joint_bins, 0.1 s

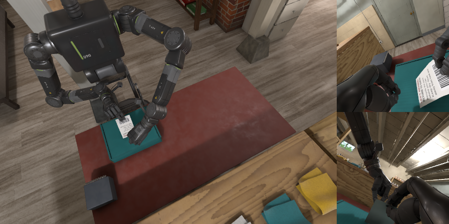R joints 4 22 -63 122 -75 -59 85, 376 -5 148, 83 19 -52, 53 -3 85, 0, tips 16 38 123, 23 49 125, 6 50 124, -10 42 56, -22 42 51. L joints 98 25 -127 83 -20 24 119, 495 16 117, -11 -22 -97, -36 92 -17, 0, tips 14 -42 122, 24 -49 125, 5 -50 125, -10 -42 60, -21 -40 54. Torso joints 338. Base. Camera 853 83 932, -45 16 -88, 42 91 -5

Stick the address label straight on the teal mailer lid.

132 127 127 125 129 127 129 0 128 128 128 128 127 128 128 128 128 128 128 128 128 128 128 128 128 128 128 128 128 128 0 128 128 128 128 128 128 128 128 128 128 128 128 128 128 128 128 128 128 128
